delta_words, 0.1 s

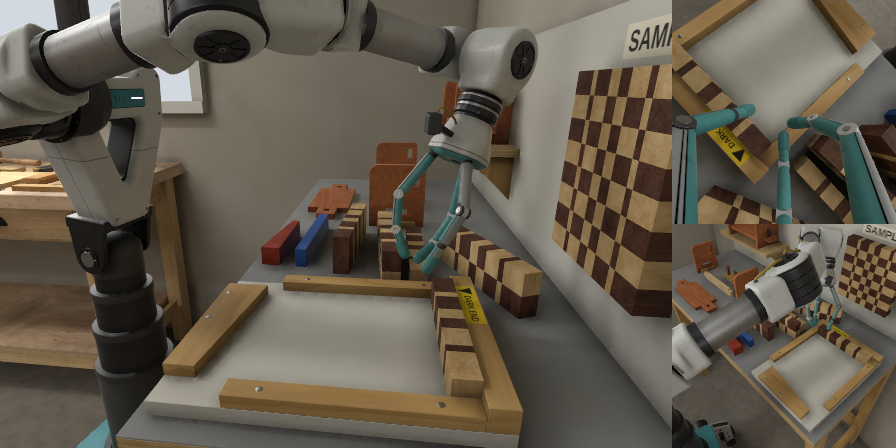R 111 231 555, -38 91 -17, -20 10 97, 35, tips 0 -49 200, 10 6 200, -10 5 199. Camera 324, 0 31 95, 100 1 0

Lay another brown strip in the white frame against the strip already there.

R up 3 away 29 tipaway 3 cw 19 tipright 5 close 1i500500500m500500500
